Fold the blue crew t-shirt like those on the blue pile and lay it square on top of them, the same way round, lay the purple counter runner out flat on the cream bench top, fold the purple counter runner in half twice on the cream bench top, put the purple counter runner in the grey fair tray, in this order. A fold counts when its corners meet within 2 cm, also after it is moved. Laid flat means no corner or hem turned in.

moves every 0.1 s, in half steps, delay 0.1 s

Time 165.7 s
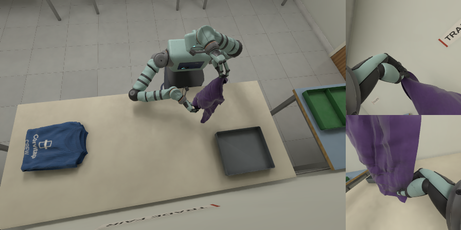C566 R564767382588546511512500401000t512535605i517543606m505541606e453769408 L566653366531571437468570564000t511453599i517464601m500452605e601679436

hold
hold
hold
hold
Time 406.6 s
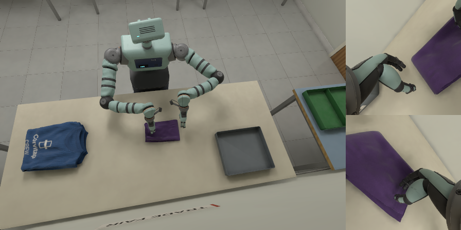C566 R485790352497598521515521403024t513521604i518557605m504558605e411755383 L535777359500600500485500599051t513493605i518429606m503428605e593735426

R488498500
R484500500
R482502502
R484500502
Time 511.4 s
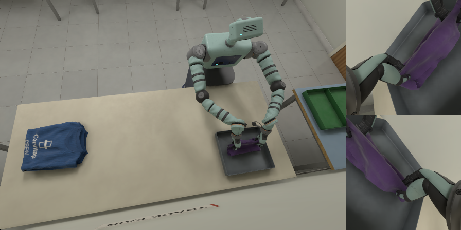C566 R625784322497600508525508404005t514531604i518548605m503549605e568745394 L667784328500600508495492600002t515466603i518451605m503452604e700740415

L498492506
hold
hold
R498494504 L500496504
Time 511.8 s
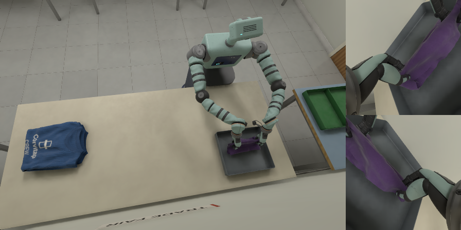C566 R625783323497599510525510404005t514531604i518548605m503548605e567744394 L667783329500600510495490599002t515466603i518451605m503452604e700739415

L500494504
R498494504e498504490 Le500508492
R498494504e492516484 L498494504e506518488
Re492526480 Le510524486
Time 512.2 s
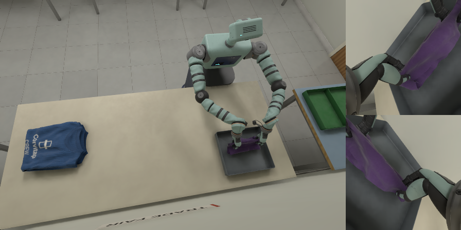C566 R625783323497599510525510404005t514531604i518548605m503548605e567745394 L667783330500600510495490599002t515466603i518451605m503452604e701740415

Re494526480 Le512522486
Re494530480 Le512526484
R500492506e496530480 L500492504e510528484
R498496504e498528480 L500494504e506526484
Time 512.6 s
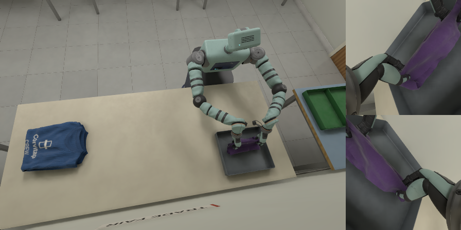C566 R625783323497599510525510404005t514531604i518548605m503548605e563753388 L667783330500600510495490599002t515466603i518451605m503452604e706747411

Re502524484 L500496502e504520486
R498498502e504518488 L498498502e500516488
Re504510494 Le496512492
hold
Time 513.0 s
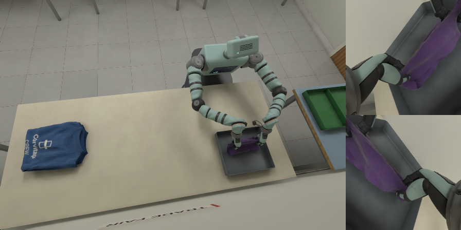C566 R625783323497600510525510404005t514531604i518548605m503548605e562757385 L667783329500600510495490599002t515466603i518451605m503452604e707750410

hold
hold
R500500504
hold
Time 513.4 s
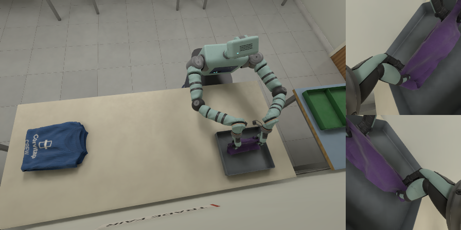C566 R625783323497599510525510404005t514531604i518548605m503548605e562757385 L667783330500600510495490599002t515466603i518451605m503452604e707750410

R498498504502500500500 L500498504502500500500
R498498506504500500500 L500498506504500500500
R498498506506500502500 L498498506508500500500
R498498508510500504500 L498500508510500500500
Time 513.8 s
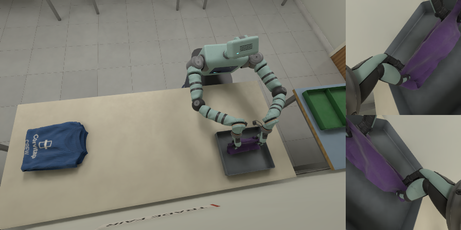C566 R625783324497599513525513404005t514531604i518548605m503548605e563757385 L667783330500599513495487599002t515466603i518451605m503452604e706750409

R498500510514500504500 L498500510514500502500
R498500512516500504500 L498500510516500502500
R498500512516500504500t501520492 L498500512518500500500
R498500512518500504500 L498502514518500500500
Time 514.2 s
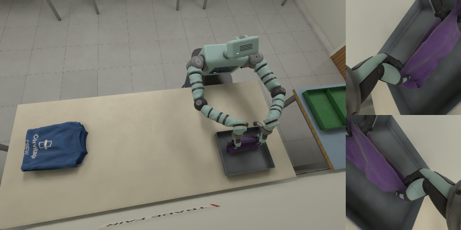C566 R624784325494597522525523406005t514531604i518548605m503548605e566755385 L666784332499597523495477597002t515466603i518451605m503452604e704749408

R498502514518500504500 L498502512518500500500
R498502516518500504500 L498502512520500500500
R498502514518500506500 L498504514520500500500
R496504516518500506500m500493497 L496504516518500500500
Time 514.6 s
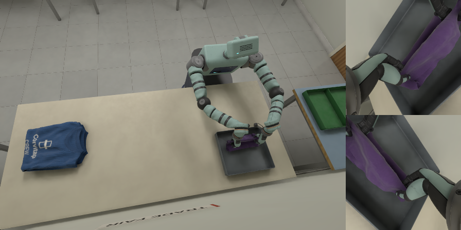C566 R624785328490592537523539411005t514531604i518548605m503548605e573751386 L666785335498592539496461592002t515466603i518451605m503452604e698747406

R496506516518500504500 L498504516518500500500
R496506516518500504500 L498504516518500500500
R496504516516500504500 L498506516518500500500
R498506516514498504500 L498506514516500500500
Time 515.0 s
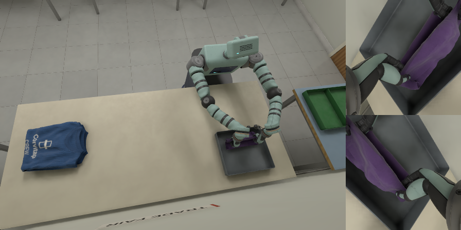C566 R624786331487586550522551417004t514530604i518547605m503547604e579748387 L666787338498586552496448586002t515466603i518451605m503452604e693746404

R496508514512500504500 L498506512512500500500
R496508514508500502500 L498508510508500500500
R496506512504500502500 L498508508504500500500
L498502508502500500500
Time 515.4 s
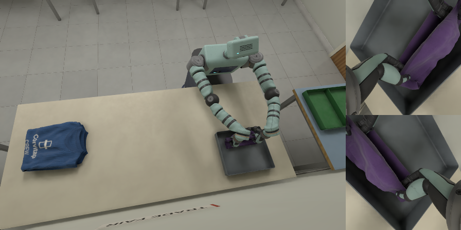C566 R624789332485582556521557421004t514530604i518547605m503547604e585746389 L665789339497582557496443582002t515466604i518451605m503452604e690747403

hold
hold
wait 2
R496502510 L500502504
R496506510 L500506504
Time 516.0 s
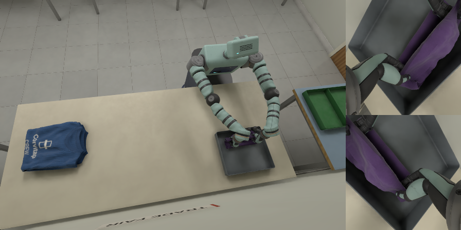C566 R624789332485582555521557421004t514530604i518547605m503547604e584746389 L665789339497582558496442582002t515466604i518451605m503452604e690747403

R496508508498500498500 L498506504498500500500
R498506506 L498506504496500500500
R496504504496500498500 L500504502494500500500
R498500502492500498500 L502500498492500500500
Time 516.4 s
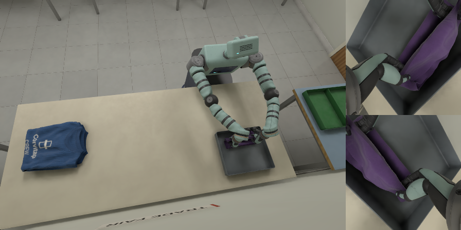C566 R624791332486583554521556420004t514530604i518547605m503547604e582749388 L665791339498583556496444583002t515466604i518451605m503452604e691748404

R498500500492500498500 L502500496492500500500
R498500498492500498500 L502500496492500500500
R498500498492500498500 L500500498492500500500
R498498500492500498500 L500500498492500500500
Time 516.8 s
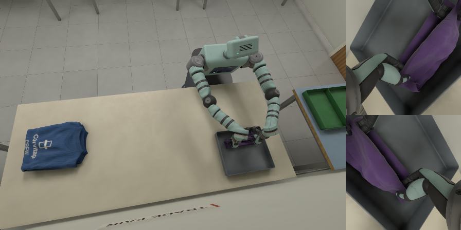C566 R624792331487586549522551417004t514530604i518547605m503547604e579751387 L666792337497586551496449586002t515466604i518451604m503452604e693749404

R498498500492500498500 L500500498492500500500
R498500498492500498500 L500500498492500500500
R498500498492500498500 L502502498492500500500
R498498500492500498500 L502502498492500500500
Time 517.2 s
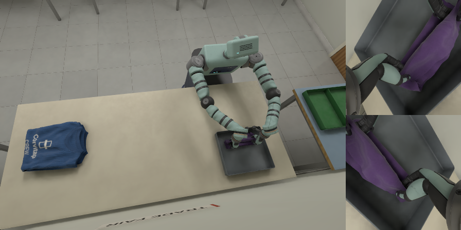C566 R624792329488589544523545414005t514530604i518547605m503548605e576753387 L666792336497589546496454589002t515467604i518451604m503453604e696750405

R498498500494500498500 L500502498492500500500
R498500498494500498500 L500502498492500498500
R498498498494500498500 L502502498494500498500
R498498500
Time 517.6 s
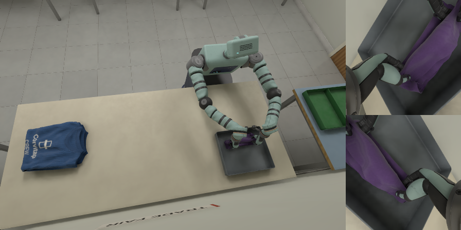C566 R624792328489591539523541412005t514530604i518548605m503548605e574755386 L666792335498591541496459591002t515467604i518451605m503453604e697751406

R498498500498500500500 L500500500498500500500
hold
hold
hold
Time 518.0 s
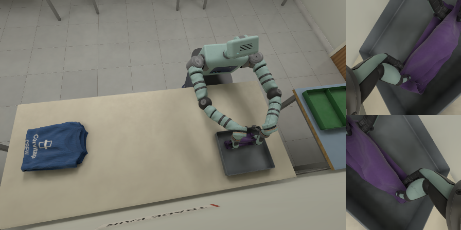C566 R624792328489592538523540411005t514530604i518548605m503548605e574755386 L666792334498592539496460592002t515467604i518451605m503453604e698751406

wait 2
R498498502494500498500 L500502502496500500500
R498500502490500498500 L500502502492500500500
R498500502490500498500 L500502502488500500500
R498500500490500496500 L502504500488500500500
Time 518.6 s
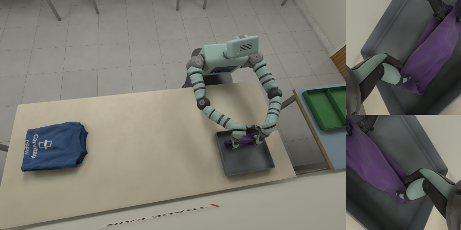C566 R624792328491594533524534409005t514530604i518548605m503548605e570757386 L666792334498594534496466594002t515467604i518451605m503453604e700752407

R498500500490500496500 L502504500490500498500
R498502500490500498500 L500504500490500498500
hold
hold
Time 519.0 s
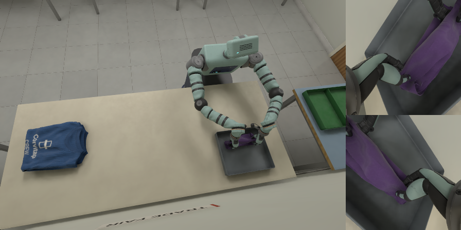C566 R624793328493596527525528407005t514531604i518548605m503548605e568759386 L666792334499596528496472596003t515467604i518451605m503452604e703753408

hold
hold
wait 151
R498500502502500500500 L500502502502500500500
R498500502504500502500 L500502502506500500500
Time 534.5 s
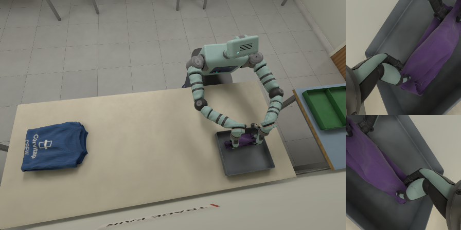C566 R624792327493596527525528407005t514531604i518548605m503548605e567759386 L666792334498596528496472596003t515467604i518451605m503452604e703753408

R498500502506500502500 L500502502506500500500
R498498504508500502500 L500502504508500500500
R498498506508500502500 L500500506510500500500
R498498506510500502500 L500500506510500500500
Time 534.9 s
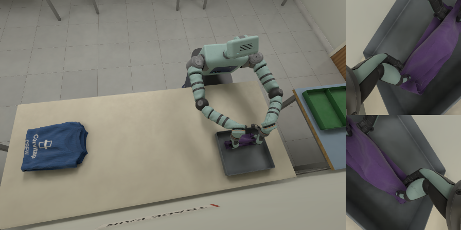C566 R624792328491594532524533409005t514531604i518548605m503548605e570757386 L666792334498594534496466594002t515467604i518451605m503453604e701752407

R498496506510500502500 L500500506510500500500
R498496506510500502500 L500498506510500500500
R498498506510500502500 L498498506510500500500
R498498506508500504500 L498498506510500500500
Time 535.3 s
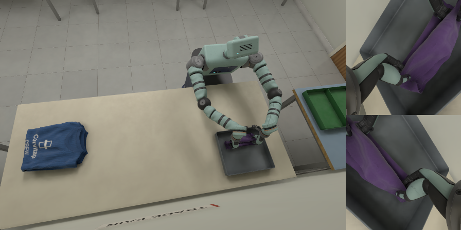C566 R624792328490591540523541412004t514531604i518548605m503548605e574754386 L666792335498591541496459591002t515467604i518452604m503453604e697750405

R498496508508500504500 L500498508510500500500
R498496508510500502500 L500498508510500500500
R498496508510500502500 L498498508510500500500
R496496510510500502500 L498496508510500500500
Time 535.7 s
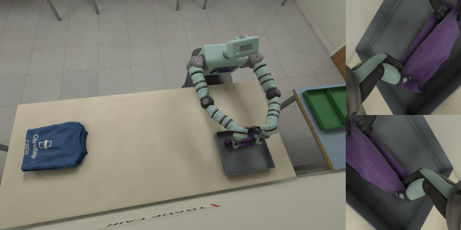C566 R624791329488588546522548415004t514530604i518547605m503547604e579751387 L666791336497588548496452588002t515467604i518452604m503453604e694749404

R498496514510500502500 L498496510510500500500
R496498516508500504500 L498498514510500500500
R496498518508500504500 L498500516510500500500
R496500522508500502500 L498500518508500500500
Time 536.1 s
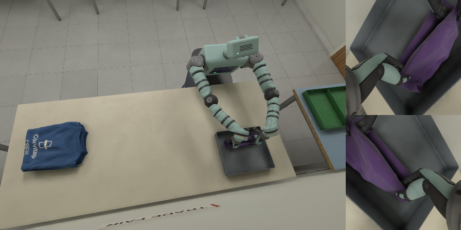C566 R624791331486584552521554418004t514530604i518547604m503547604e583748388 L666791337497584554496446584002t515467604i518452604m503453604e691749404

R494500524506500502500 L498500520506500498500
R492500522 L496502520506500500500
R494500520504500500500 L498500518504500500500
R494500518 L498498516502500500500
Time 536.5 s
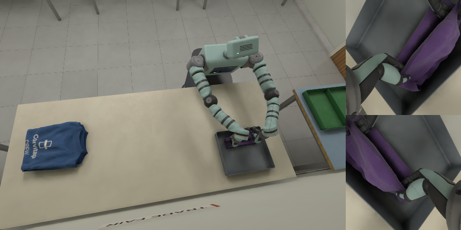C566 R623792334485582556521558421004t514530604i518547604m503547604e581751388 L665792341497581558496441581002t515467604i518452604m503453604e692749404

R496498516 L500498512
L498498508
hold
hold
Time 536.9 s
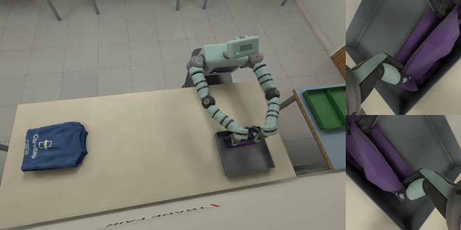C566 R623792336485581556521558422004t514530604i518547604m503547604e579752387 L665792342497581559496441581002t515467604i518452604m503453604e693750404

hold
hold
R496498508
R496498510 L500498506
hold
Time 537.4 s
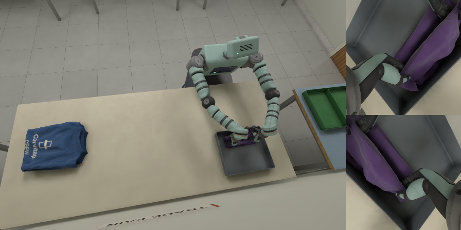C566 R623792336485581557521559422004t514530604i518547604m503547604e579753387 L665792342497581559496441581002t515467604i518452604m503453604e693750404

hold
hold
R496498510 L498498508
R496498514 L498498514
R496498518496500498500 L498498518496500500500
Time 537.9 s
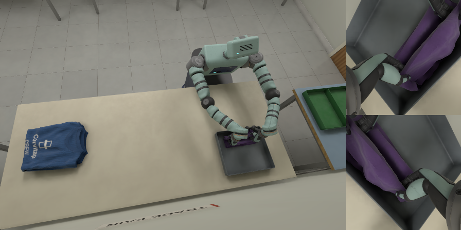C566 R623792336485581557521558422004t514530604i518547604m503547604e578754387 L665792343497581559496441581002t515467604i518452604m503453604e694750405

R496498520494500498500 L498498518492500500500
R494498520492500498500 L498498518490500500500
R494498516488500498500 L498500516488500500500
R496500512486500496500e472514498 L498498510488500500500
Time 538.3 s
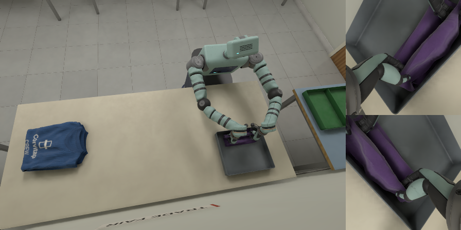C566 R622793340486585552522553418004t514530604i518547604m503547604e569759386 L664793346497585553496447584002t515467604i518452604m503453604e702752407

R498498506486500496500e476510498 L500498506486500500500
R498498502488500496500 L500500502486500500500e514504506
R500498498488500496500 L500498498486500500500
R498496496486500496500 L500496494486500498500
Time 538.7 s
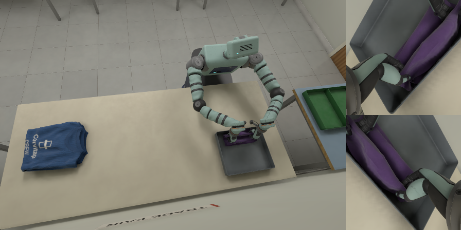C566 R622793340488590542523544413004t514530604i518547604m503547604e564761386 L664793346498590544496456590002t515467604i518452604m503453604e707752410

R498500496486500496500 L502500494486500498500
R500498494486500496500 L502500496484500500500
R500498496486500496500 L502500496484500500500
R500500498484500496500 L500498498486500500500
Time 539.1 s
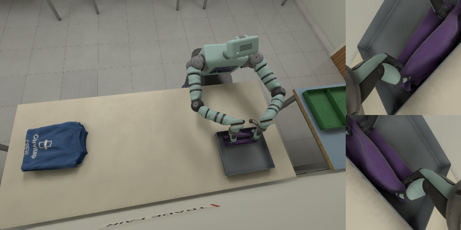C566 R623793338491594532524533409004t514530604i518547605m503547604e561764387 L665794344498594533496467594002t515467604i518452604m503453604e710754411

R498500498484500496500 L500498500486500500500
R498500500486500496500 L500500500484500500500
R498498502486500496500 L500500500484500500500
R498500502486500496500 L500500502486500498500
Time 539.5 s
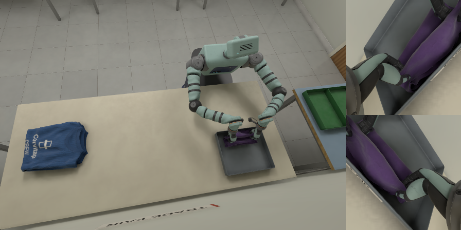C566 R623794337494598521525522406004t514530604i518547605m503547604e557767387 L665794343499598522496478597002t515467604i518452604m503453604e713756413

R498500504486500496500 L500500502486500498500
R498500504486500498500 L500500502486500500500
R500500504486500498500 L500502504486500500500
R500500504488500496500 L500502504488500500500
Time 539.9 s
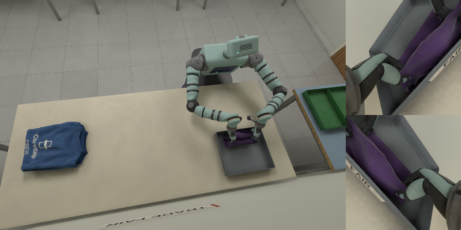C566 R623794337497599511526511404004t514531604i518548605m503547604e554770388 L665794344499599512496488599002t515467604i518452605m503453604e716758416

R498502502492500496500 L500502502490500500500
R498502502494500498500 L500502502492500500500
R500500502496500500500
R500502500498500500500 L500502500498500500500
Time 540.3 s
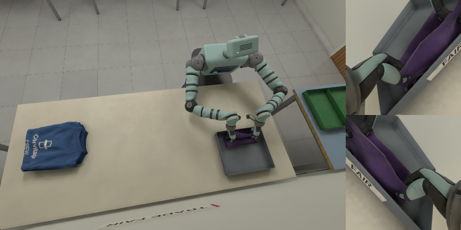C566 R623794338499600504526504403004t514531604i518548605m503547605e552771389 L665794344499600505496495600002t515466603i518451605m503452604e717759417

hold
R498500502
hold
hold
hold
